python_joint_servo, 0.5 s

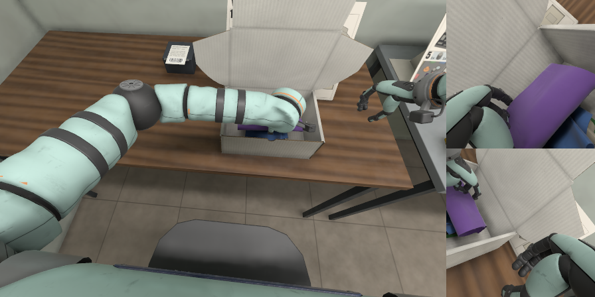R joints 55 96 -55 121 91 -50 40, 466 -318 188, 0 0 -100, 92 38 0, 22, tips 13 22 104, 18 57 105, 4 57 105. L joints 79 12 -76 85 65 -104 123, 494 -98 83, 2 1 -100, -100 0 -2, 43, tips 14 -5 97, 12 -84 100, 6 -37 53. Torso joints 241. Base. Head 6 54. Camera 130 5 568, 47 6 -88, 10 -100 -1
right.servo_j([0.963, 1.674, -0.952, 2.117, 1.580, -0.881, 0.701])
right.gripper.move(0.022)
right.move_thumb(0.013, 0.022, 0.104)
right.move_index(0.018, 0.057, 0.105)
right.move_middle(0.004, 0.057, 0.105)
left.servo_j([1.383, 0.211, -1.332, 1.481, 1.143, -1.812, 2.148])
left.gripper.move(0.043)
left.move_thumb(0.014, -0.005, 0.097)
left.move_index(0.012, -0.084, 0.100)
left.move_middle(0.006, -0.037, 0.053)
torso.move(0.241)
base.move(0.000, 0.000, 0.000)
head.move(0.098, 0.949)

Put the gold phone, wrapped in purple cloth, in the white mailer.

left.servo_j([1.364, 0.194, -1.344, 1.391, 1.078, -1.705, 2.073])
left.gripper.move(0.028)
left.move_thumb(0.013, -0.014, 0.095)
left.move_index(0.013, -0.067, 0.100)
